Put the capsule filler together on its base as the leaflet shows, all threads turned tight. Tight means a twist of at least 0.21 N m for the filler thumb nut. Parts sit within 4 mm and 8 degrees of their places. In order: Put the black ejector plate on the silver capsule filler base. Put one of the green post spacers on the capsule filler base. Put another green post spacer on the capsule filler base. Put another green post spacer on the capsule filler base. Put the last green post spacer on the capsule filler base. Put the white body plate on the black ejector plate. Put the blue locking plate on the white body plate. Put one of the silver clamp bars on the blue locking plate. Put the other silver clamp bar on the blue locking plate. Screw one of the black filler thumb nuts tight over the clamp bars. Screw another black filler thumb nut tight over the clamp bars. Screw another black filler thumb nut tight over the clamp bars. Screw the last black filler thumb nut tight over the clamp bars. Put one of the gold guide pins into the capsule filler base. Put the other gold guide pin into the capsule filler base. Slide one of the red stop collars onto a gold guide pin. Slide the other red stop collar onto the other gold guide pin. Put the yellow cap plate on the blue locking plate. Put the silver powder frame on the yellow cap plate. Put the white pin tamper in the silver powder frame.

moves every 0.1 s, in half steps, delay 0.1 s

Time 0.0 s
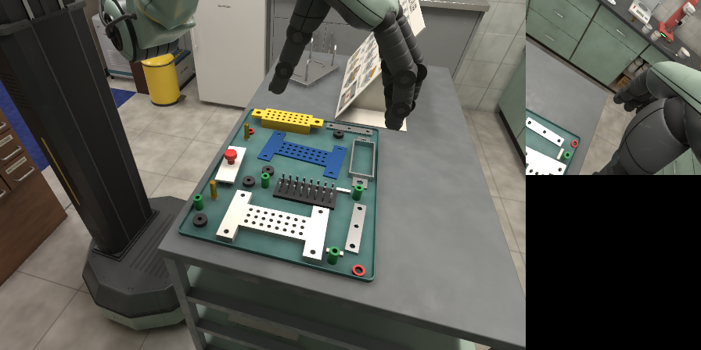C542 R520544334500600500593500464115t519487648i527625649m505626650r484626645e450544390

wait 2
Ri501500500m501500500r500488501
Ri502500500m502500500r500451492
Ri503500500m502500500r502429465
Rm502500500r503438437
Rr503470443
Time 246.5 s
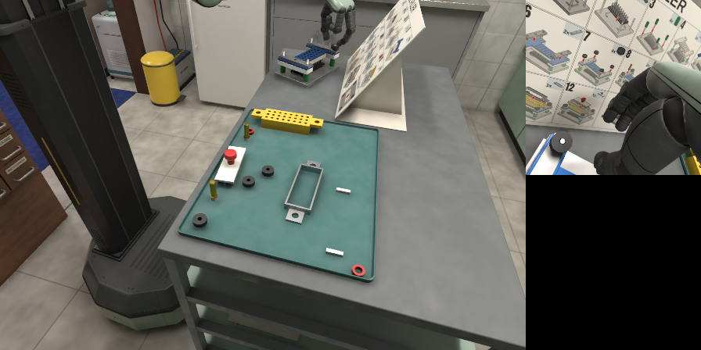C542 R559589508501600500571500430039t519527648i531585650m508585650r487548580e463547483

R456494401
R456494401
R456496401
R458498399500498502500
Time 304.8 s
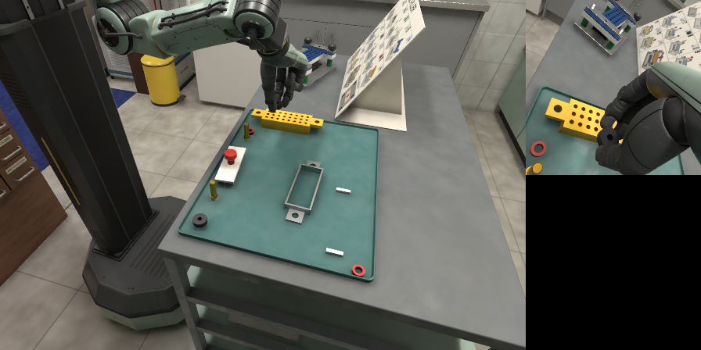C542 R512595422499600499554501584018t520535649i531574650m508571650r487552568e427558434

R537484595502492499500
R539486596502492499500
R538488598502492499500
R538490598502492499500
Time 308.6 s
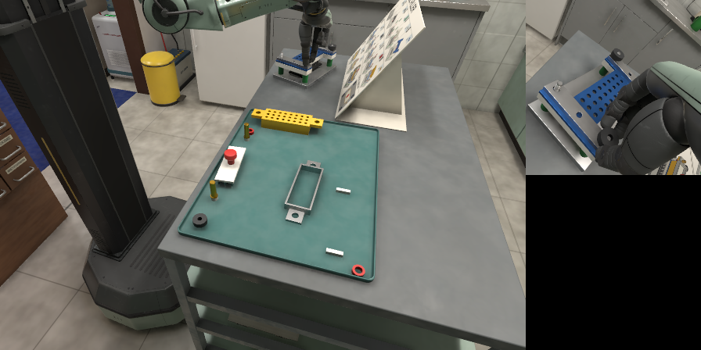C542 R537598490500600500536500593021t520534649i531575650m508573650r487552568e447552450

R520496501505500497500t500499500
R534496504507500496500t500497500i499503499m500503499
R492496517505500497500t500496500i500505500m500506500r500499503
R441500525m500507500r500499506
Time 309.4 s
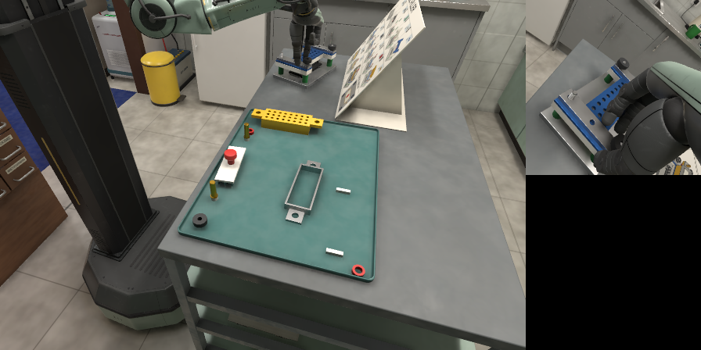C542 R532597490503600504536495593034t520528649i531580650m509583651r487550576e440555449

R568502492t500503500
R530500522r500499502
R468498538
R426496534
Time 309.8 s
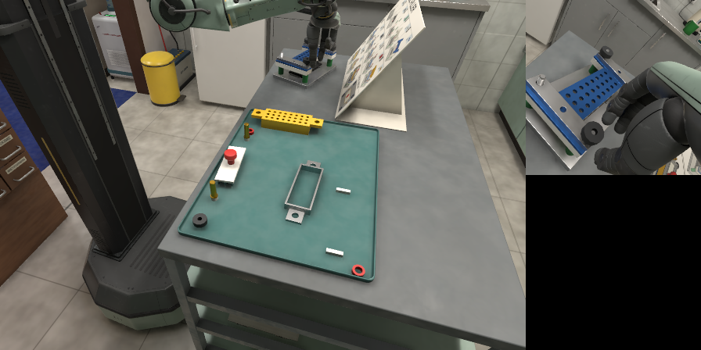C542 R542598491501600505536495593031t520531649i531581650m508581650r487548579e450550450

R433498506
R472500479t504505500
R534504463
R572504466t500501500
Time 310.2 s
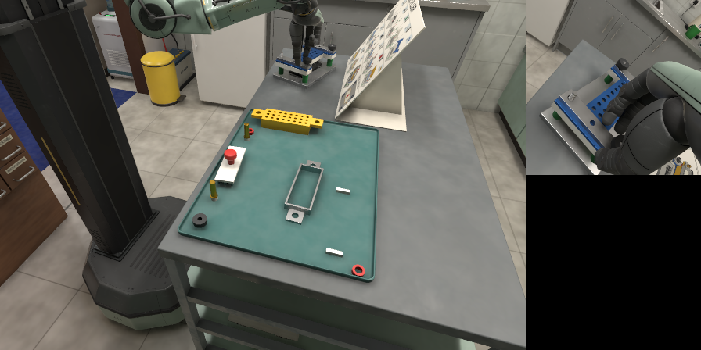C542 R532597490502600505536495593031t520531649i531581650m509582650r487548580e440555449

R564502491
R528500521i499497499
R468498538t500499500
R428496534
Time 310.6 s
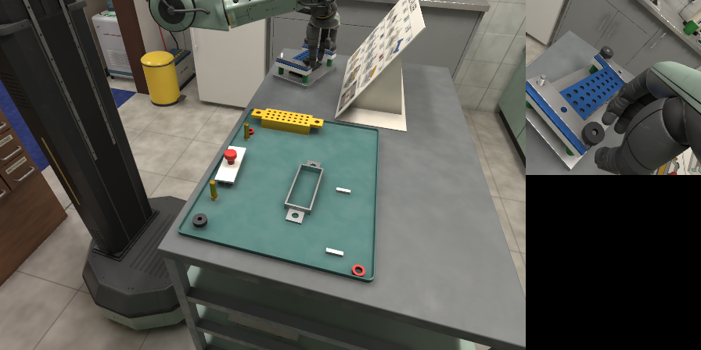C542 R542598491501600505536495593029t520532649i531580650m508581650r487548580e450550450

R433500506
R472500479t504505499
R532502462
R572504466t500501500
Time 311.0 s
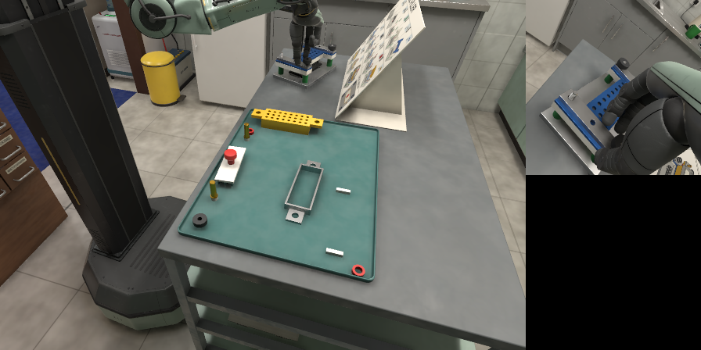C542 R532597490502600505536495593031t520531649i531580650m509582650r487548580e440555449

R566502491
R528500521
R468498538
R428496534
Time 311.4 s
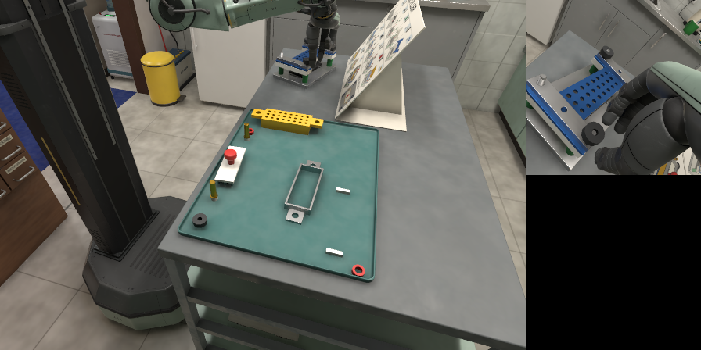C542 R542598491501600505536495593030t520532649i531580650m508581650r487548580e450550450

R435500507
R473500477t504505499
R532502460
R572504466
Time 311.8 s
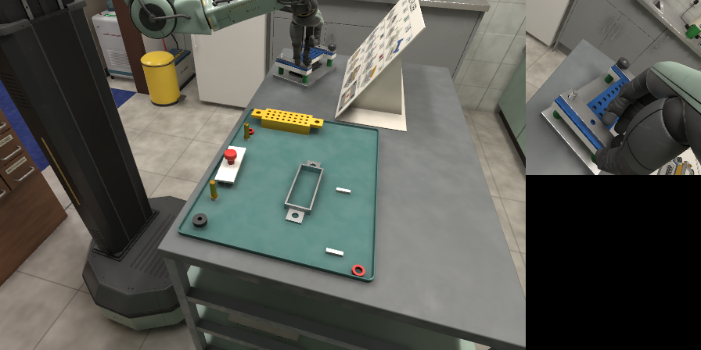C542 R532597490502600505536495593031t520532649i531580650m509583650r487548580e440555449

R565502493
R530498522t500499500
R468498538
R426498534
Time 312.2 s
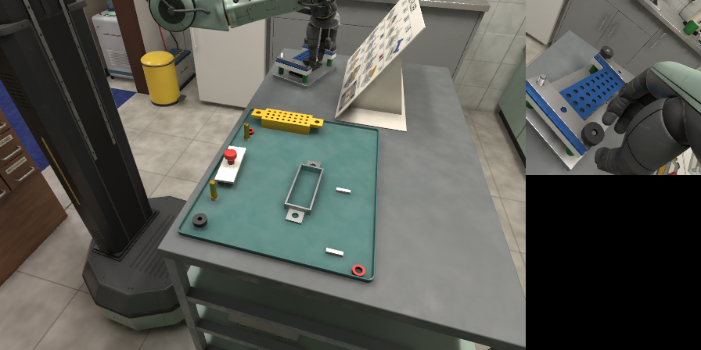C542 R542598491501600505536495593030t520532648i531580650m508581650r487548580e450550450

R433500504
R473500477t504505500
R534502463t501502500
R572504466t500501500
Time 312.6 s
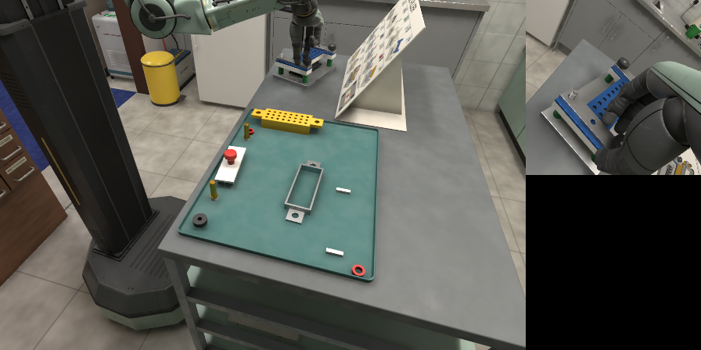C542 R532597490502600505536495593031t520531649i531580650m509583650r487548580e440555449

R566502491
R527500523
R468498538
R428496534
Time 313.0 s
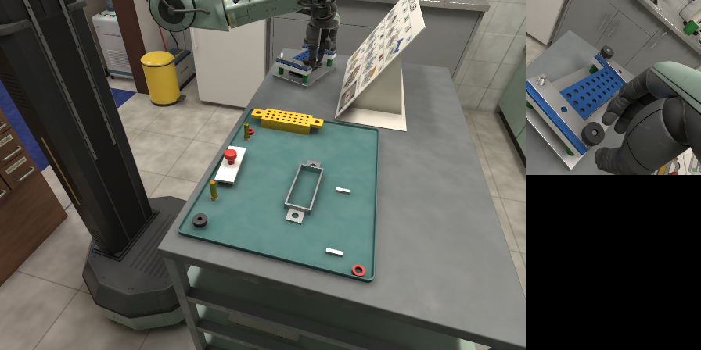C542 R542598491501600505536495593030t520532649i531580650m508581650r487548580e450550450

R435500507
R473500477t504505500
R532502462
R572504466
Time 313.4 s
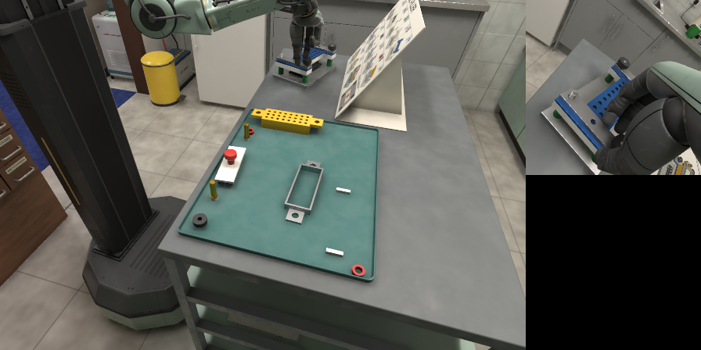C542 R532598490502600505536495593031t520532649i531580650m509583650r487548580e440555449

R566502491
R528500521t500499500
R468498538
R428496534
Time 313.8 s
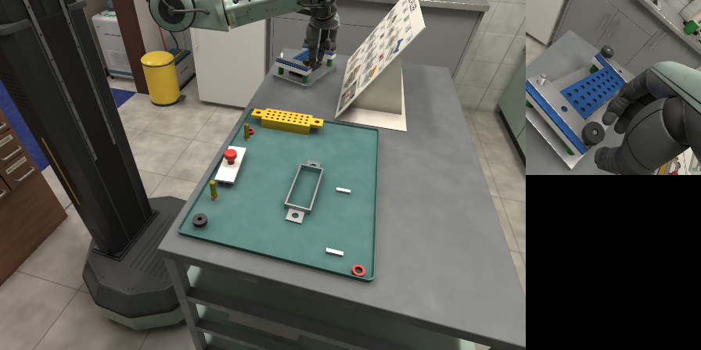C542 R542598491501600505536495593030t520532649i531580650m508581650r487548580e450550450

R435498507
R473500477t504505499
R532502462t501502500
R572504466t500501500
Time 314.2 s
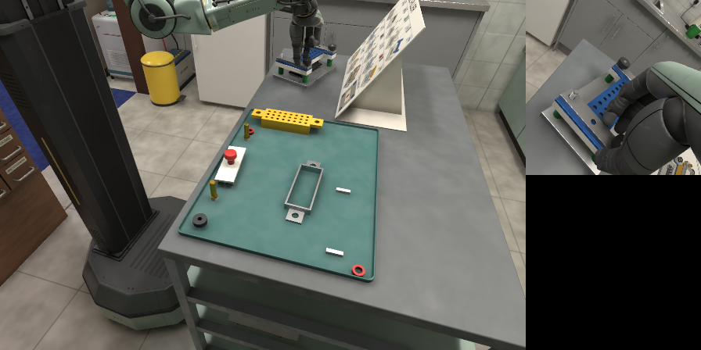C542 R532598490502600505536495593031t520531649i531580650m509583650r487548580e440555449

R566502491
R530500522
R470498538
R428496534
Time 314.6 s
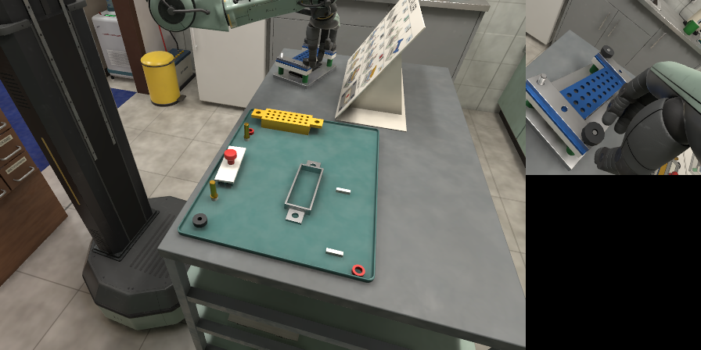C542 R542598491501600505536495593030t520532649i531580650m508581650r487548580e450550450

R433500506
R471502476t504505499
R532502462
R570502466500500502500
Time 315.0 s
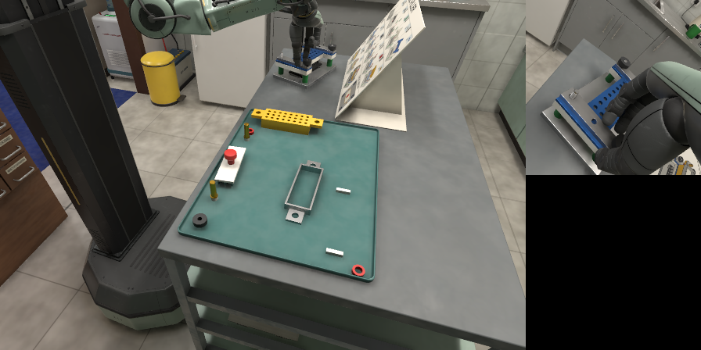C542 R532598490502600505536495593031t520532649i531580650m509583650r487548580e440555449

R544504490495500503500
R494504517491500502500
R476502521
hold
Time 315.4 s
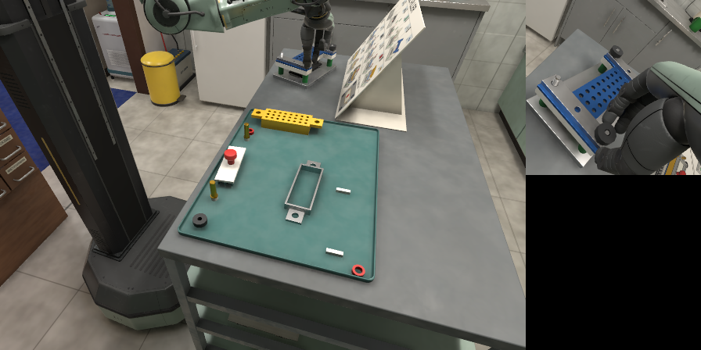C542 R538599490500600501535499594030t520532648i531581650m508581650r487548580e447552450

hold
R504502499500502502500
hold
R500500500500500500500
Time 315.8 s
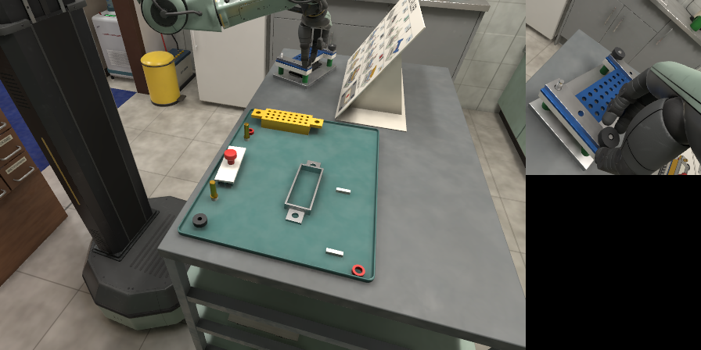C542 R537599490500600500536500593029t520532648i531580650m508581650r487548580e446552450

R500498500
R520496503504498499500
R532494506507498498500
R492496517505500497500
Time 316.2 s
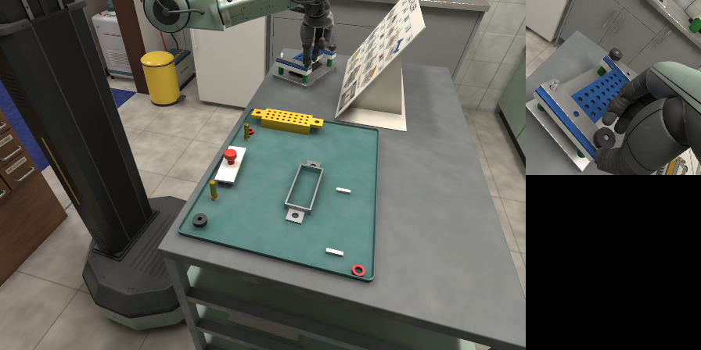C542 R540598491500600502535498594031t520531648i531580650m508581650r487548580e448551450

R441500525t499501500
R435500507t502503500
R466500479t504505500
R527502463t501502500
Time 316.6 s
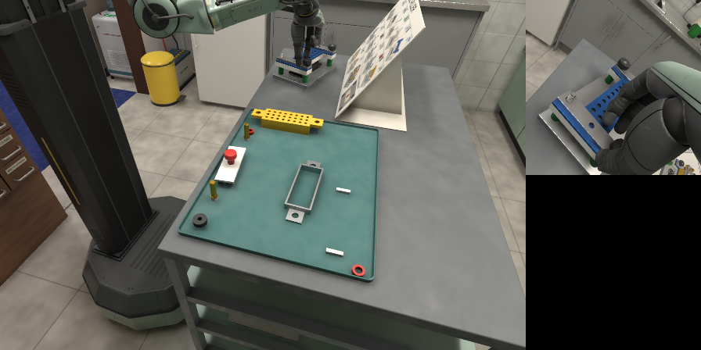C542 R531598492502600504535496593031t519531649i531580650m508581650r487548580e441554450

R572504466
R568502492t500499500
R530500522i499498500
R468498538
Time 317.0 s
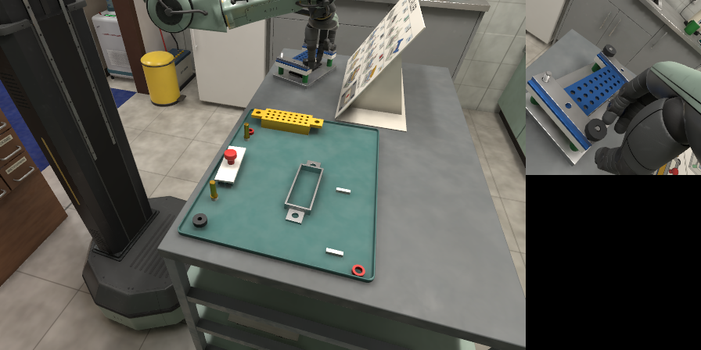C542 R542598489501600504535496593030t520532649i531581650m508581650r487548580e449551449

R426496534
R433500506t503502500
R473500477t503505500
R534502463
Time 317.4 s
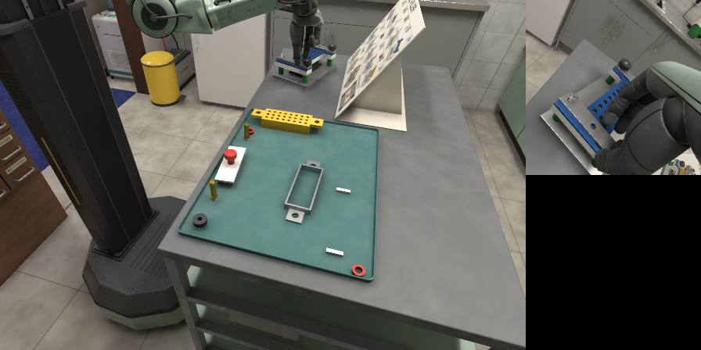C542 R531598492502600504535496593031t519531649i531581650m508581650r487548580e441554450

R572504466
R564502491
R528500521
R470498538
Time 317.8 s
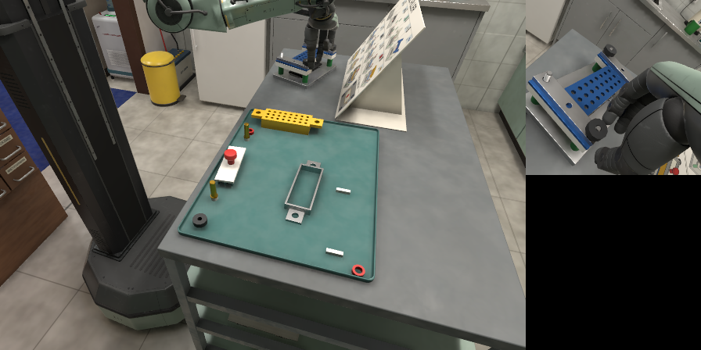C542 R542598489501600504535496593030t520532649i531581650m508581650r487548580e449551449

R428498534
R433500506
R473500477t504505499
R532500462t501501500
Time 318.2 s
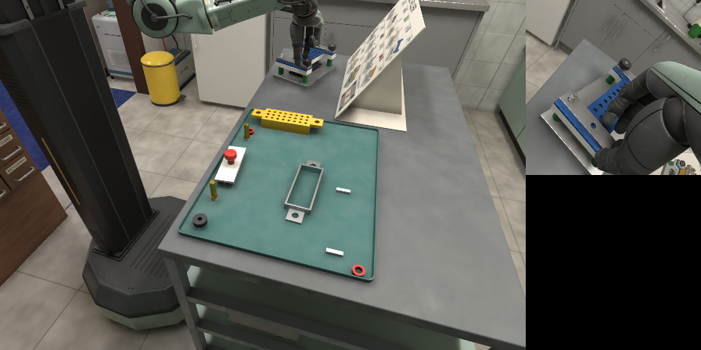C542 R531598492502600504535496593030t519531649i531581650m508581650r487548580e441554450

R572502466
R566502491t499499500
R530500522
R470498538
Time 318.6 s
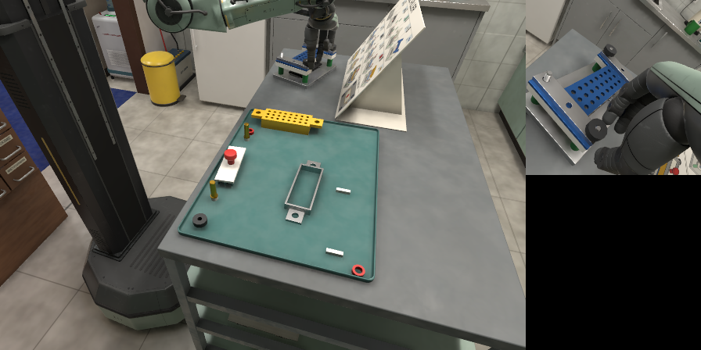C542 R542599489501600504535496593030t520532649i531581650m508581650r487548580e449551449

R428498534
R433500506t503502500
R470500478t505506500
R532502462t501502500
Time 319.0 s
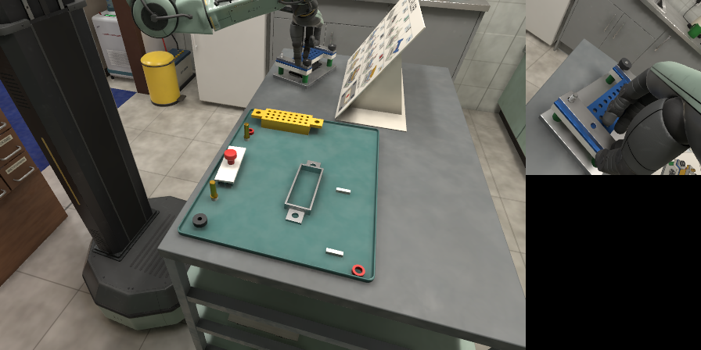C542 R531598492502600504535496593031t519531649i531581650m508581650r487548580e441554450

R570504466
R543504492495500503500
R494502517491500502500
R477500519494500501500
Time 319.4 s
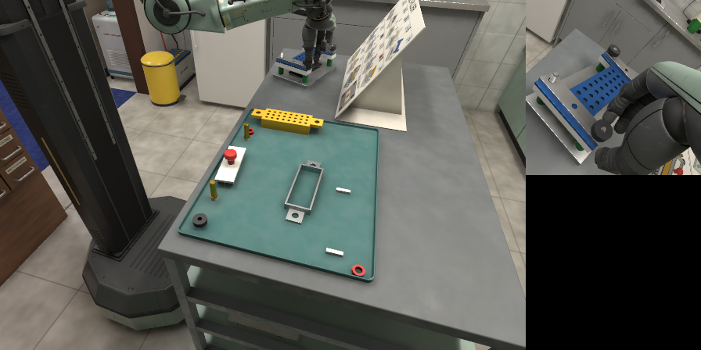C542 R539599489500600502535498594030t519532649i531582650m508581650r487548580e448552449

R486496509
R498500501
hold
Rt500498500i500501500m500501500
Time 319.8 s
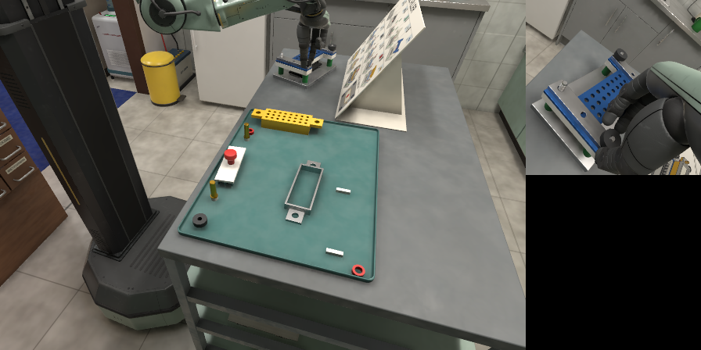C542 R536599491500600500535500594030t519532649i531581650m508581650r487548580e446552450

R500498500t500495500i500504500m500504500
R498494501
R498486501t500497500
R500478500
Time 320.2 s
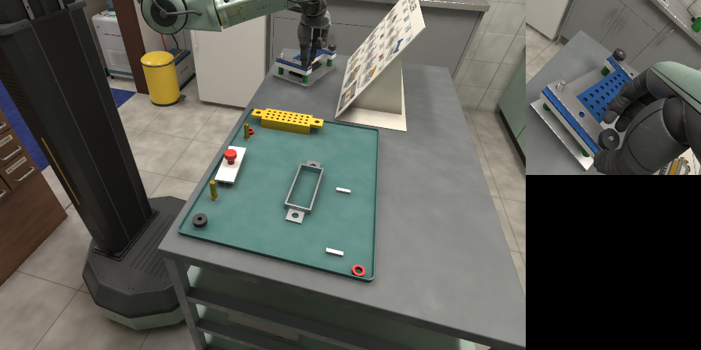C542 R536598491500600500535500594037t519528649i531584650m508584650r487548580e446552450

R500474498
R500476498
R500486500
hold
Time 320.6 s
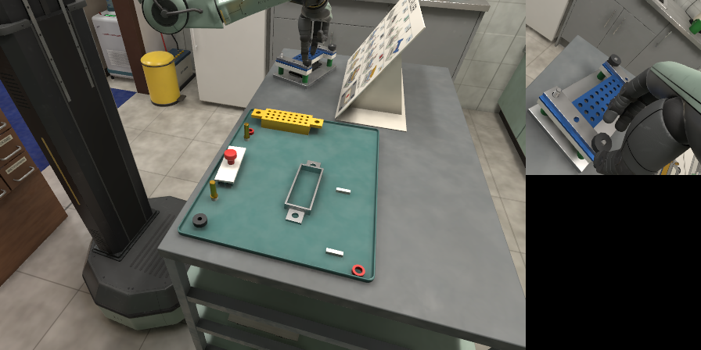C542 R537593490500600500535500594038t519528649i531585650m508585650r487548580e446552450

hold
hold
R502514500
R502526499500502502500
R502530499
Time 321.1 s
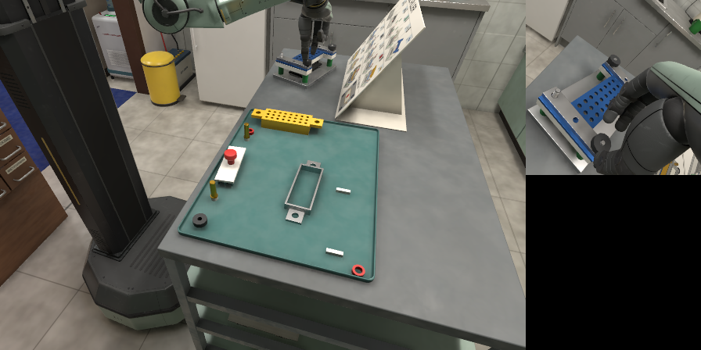C542 R537594491500600500535500594038t519528649i531585650m508585650r487548580e447552451

R500526500
R500514500
hold
hold
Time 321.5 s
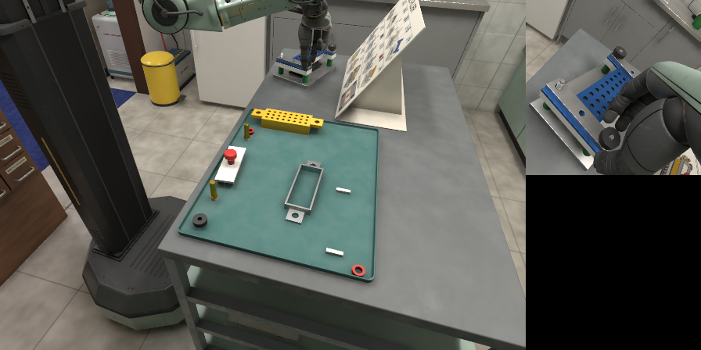C542 R537600490499600500536500593038t519528649i531585650m508585650r487548580e446552450

hold
Rt500503500i500498500m500498500
R500500502t500507500i500494500m500494500
hold
R500498500t500506500i500494500m500494500
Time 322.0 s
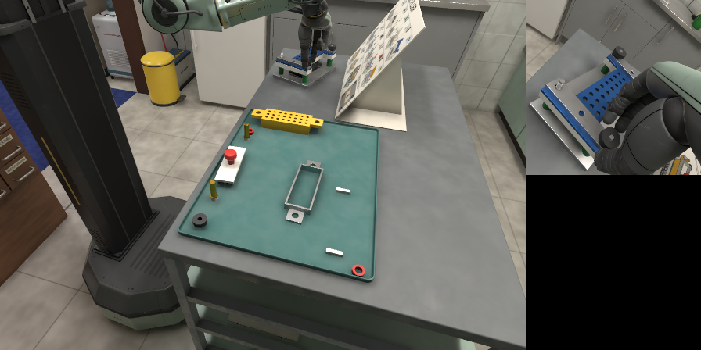C542 R537599491499600500536500593031t519532649i531581650m508581650r487548580e446552451

Rt500505500i500494500m500494500
R502500500t500500499i500494500m500494500
Rt500499500i500494500m500494500
R500500500500504500500i500499500m500497500
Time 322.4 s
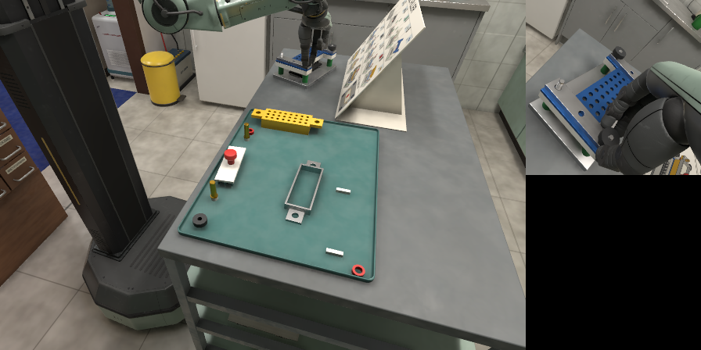C542 R537599491499600500536500593022t520534649i531575650m508575650r487548580e446552451

R500500500498524500500t501515497i499494498m500495498r500500499
R498502500498546500500t503528491i498489496m499490495r500500496
R498500500500556500500t504537486i497484494m499486493
R500500500500558498500m499486493r500500496
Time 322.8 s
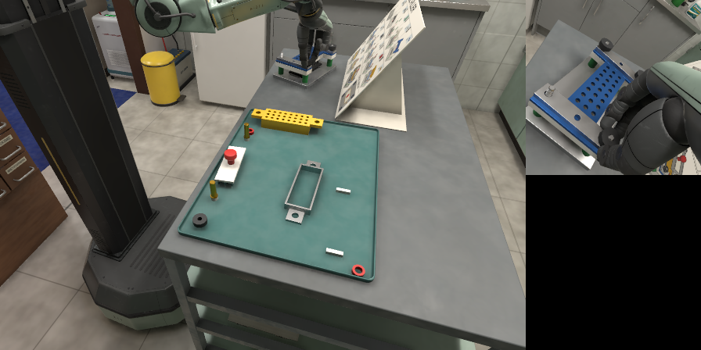C542 R537599491499600499557501582017t518536648i531573650m508573650r487548577e442554451

R500500500500558498500t506534487i497483494m499485493r500500497
R502500500500558500500t508534487m499484492r500500497
R502500500498558500500t511534487m499482492r500500497
R502500499498556500500r500501497
